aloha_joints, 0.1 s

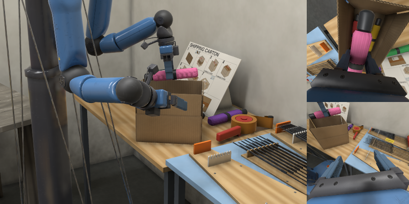R joints 38 0 105 65 -111 79, 429 -253 295, 33 82 -48, 94 -23 25, 94. L joints -3 -18 137 5 -110 14, 333 182 265, 16 -9 -98, -14 98 -11, 45. Torso joints 817. Base. Camera 739 -1631 821, -24 91 -34, 97 25 0
[-0.060, -0.315, 2.389, 0.087, -1.911, 0.244, 0.48, 0.671, -0.001, 1.827, 1.128, -1.944, 1.382, 1.00, 0.817, 0.000, 0.000, 0.000]

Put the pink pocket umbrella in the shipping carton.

[-0.058, -0.311, 2.337, 0.097, -1.889, 0.235, 0.38, 0.671, -0.001, 1.826, 1.128, -1.944, 1.382, 1.00, 0.817, 0.000, 0.000, 0.000]
